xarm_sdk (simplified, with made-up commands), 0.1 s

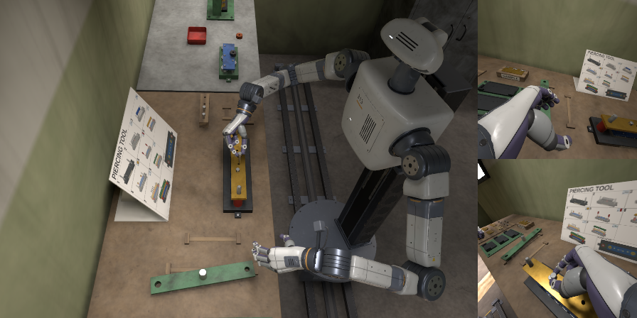R 499 -131 159, -8 72 -69, 100 8 -3, 2, tips 15 35 124, 16 59 125, 7 45 63, -10 43 56, -22 41 51. L 520 249 198, 6 -76 -65, -100 -8 0, 70, tips 15 -4 124, 21 -90 125, 4 -90 126, -13 -89 122, -28 -92 108. Base. Camera 788 676 1219, -21 -58 -79, -96 28 4
right.set_servo_cartesian([499.2, -131.0, 159.2, -177.7, -46.3, 93.1])
right.set_gripper_position(15)
right.move_thumb(14.9, 35.3, 124.1)
right.move_index(15.7, 58.7, 125.4)
right.move_middle(6.9, 45.2, 63.1)
right.move_ring(-10.1, 42.6, 55.5)
right.move_little(-21.9, 41.5, 50.5)
left.set_servo_cartesian([520.0, 248.5, 197.9, -179.8, -49.7, -85.5])
left.set_gripper_position(624)
left.move_thumb(15.0, -4.1, 124.0)
left.move_index(21.3, -89.5, 125.5)
left.move_middle(3.7, -89.6, 125.5)
left.move_ring(-12.6, -89.5, 121.8)
left.move_little(-27.5, -91.8, 108.3)
base.move(0.0, 0.0, 0.0)

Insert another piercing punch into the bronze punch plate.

right.set_servo_cartesian([499.2, -131.5, 157.2, -178.5, -46.2, 93.6])
right.set_gripper_position(0)
right.move_thumb(15.8, 46.6, 120.3)
right.move_index(17.4, 47.6, 121.4)
right.move_middle(6.8, 44.9, 63.2)
right.move_ring(-10.7, 42.0, 56.0)
right.move_little(-21.4, 41.5, 50.5)
left.set_servo_cartesian([520.0, 248.6, 197.8, -179.8, -49.7, -85.5])
left.set_gripper_position(622)
left.move_thumb(15.0, -4.4, 124.0)
left.move_ring(-12.5, -89.7, 121.8)
left.move_little(-27.5, -91.1, 108.8)
